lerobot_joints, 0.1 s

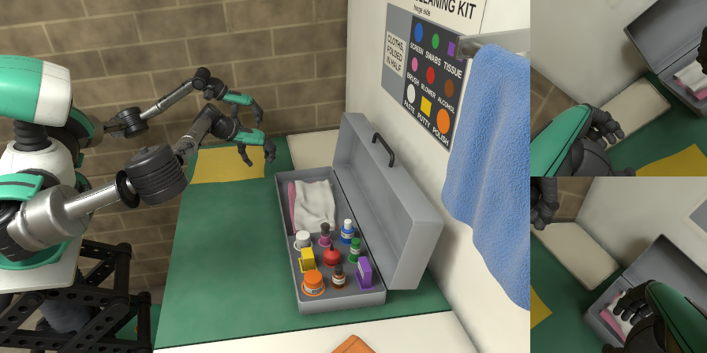R joints 118 12 -102 86 -119 68 -99, 620 76 132, 14 4 -99, 99 5 14, 40, tips 15 19 124, 21 74 126, 4 74 125, -12 74 122, -27 77 109. L joints 67 51 -32 98 56 -75 18, 641 271 158, 15 -5 -99, -97 18 -16, 40, tips 15 -19 124, 21 -74 125, 4 -74 125, -13 -74 121, -27 -77 109. Torso joints 166. Base. Camera 432 -885 707, 17 82 -55, 96 -27 -10
{"right_j1.pos": 118.3, "right_j2.pos": 11.6, "right_j3.pos": -102.5, "right_j4.pos": 85.6, "right_j5.pos": -119.0, "right_j6.pos": 67.7, "right_j7.pos": -98.8, "right_grip.pos": 42, "right_thumb_x.pos": 15.1, "right_thumb_y.pos": 19.2, "right_thumb_z.pos": 124.2, "right_index_x.pos": 20.7, "right_index_y.pos": 74.2, "right_index_z.pos": 125.6, "right_middle_x.pos": 3.6, "right_middle_y.pos": 74.5, "right_middle_z.pos": 125.4, "right_ring_x.pos": -12.5, "right_ring_y.pos": 74.4, "right_ring_z.pos": 121.8, "right_little_x.pos": -27.5, "right_little_y.pos": 76.6, "right_little_z.pos": 108.9, "left_j1.pos": 67.2, "left_j2.pos": 51.1, "left_j3.pos": -32.2, "left_j4.pos": 98.1, "left_j5.pos": 56.1, "left_j6.pos": -74.9, "left_j7.pos": 18.4, "left_grip.pos": 42, "left_thumb_x.pos": 15.2, "left_thumb_y.pos": -19.1, "left_thumb_z.pos": 124.4, "left_index_x.pos": 21.0, "left_index_y.pos": -74.0, "left_index_z.pos": 125.5, "left_middle_x.pos": 4.3, "left_middle_y.pos": -74.3, "left_middle_z.pos": 125.0, "left_ring_x.pos": -12.9, "left_ring_y.pos": -74.2, "left_ring_z.pos": 121.3, "left_little_x.pos": -27.2, "left_little_y.pos": -76.6, "left_little_z.pos": 109.4, "t1.pos": 166.4, "forward.pos": 0.0, "left.pos": 0.0, "turn_left.pos": 0.0}

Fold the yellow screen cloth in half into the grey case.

{"right_j1.pos": 115.6, "right_j2.pos": 2.8, "right_j3.pos": -102.3, "right_j4.pos": 75.3, "right_j5.pos": -116.8, "right_j6.pos": 69.5, "right_j7.pos": -98.9, "right_grip.pos": 42, "right_thumb_x.pos": 15.2, "right_thumb_y.pos": 18.6, "right_thumb_z.pos": 124.4, "right_index_x.pos": 21.2, "right_index_y.pos": 74.6, "right_index_z.pos": 125.1, "right_middle_x.pos": 3.7, "right_middle_y.pos": 74.1, "right_middle_z.pos": 125.5, "right_ring_x.pos": -12.9, "right_ring_y.pos": 74.6, "right_ring_z.pos": 121.1, "right_little_x.pos": -27.7, "right_little_y.pos": 76.2, "right_little_z.pos": 109.1, "left_j1.pos": 68.9, "left_j2.pos": 51.1, "left_j3.pos": -31.6, "left_j4.pos": 91.6, "left_j5.pos": 60.1, "left_j6.pos": -75.5, "left_j7.pos": 11.0, "left_grip.pos": 42, "left_thumb_x.pos": 14.9, "left_thumb_y.pos": -18.7, "left_thumb_z.pos": 124.6, "left_index_x.pos": 20.8, "left_index_y.pos": -74.7, "left_index_z.pos": 125.0, "left_middle_x.pos": 4.3, "left_middle_y.pos": -74.3, "left_middle_z.pos": 124.9, "left_ring_x.pos": -12.7, "left_ring_y.pos": -74.1, "left_ring_z.pos": 121.5, "left_little_x.pos": -27.0, "left_little_y.pos": -76.4, "left_little_z.pos": 109.4, "t1.pos": 166.4, "forward.pos": 0.0, "left.pos": 0.0, "turn_left.pos": 0.0}
